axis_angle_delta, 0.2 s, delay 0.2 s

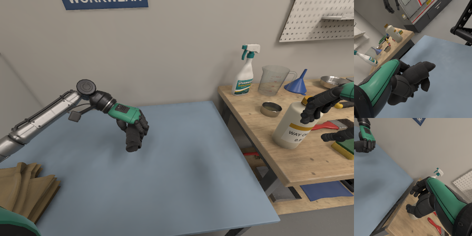R 411 -214 1112, 21 15 -97, 79 55 26, 30, tips 15 24 124, 21 69 125, 4 69 125, -13 70 122, -28 72 109. L 439 261 945, 1 -14 -99, -13 98 -14, 13, tips 15 -34 123, 21 -61 125, 4 -62 125, -13 -57 122, -28 -58 109. Base. Head 14 33. Camera 137 21 1316, 75 20 -63, 24 -97 -3

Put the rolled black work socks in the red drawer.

right position: 0.0 0.0 0.0; gripper: 3.0; thumb: 0.0 0.0 0.0; index: 0.0 0.0 0.0; middle: 0.0 0.0 0.0; ring: 0.0 0.0 0.0; little: 0.0 0.1 0.0
left position: 0.0 0.0 0.0; gripper: 0.0; thumb: 0.0 -0.8 -0.2; index: -0.1 0.5 -0.1; middle: 0.0 0.2 -0.1; ring: 0.0 0.0 0.0; little: 0.0 0.0 0.0
base: -1.5 -0.3 1.8
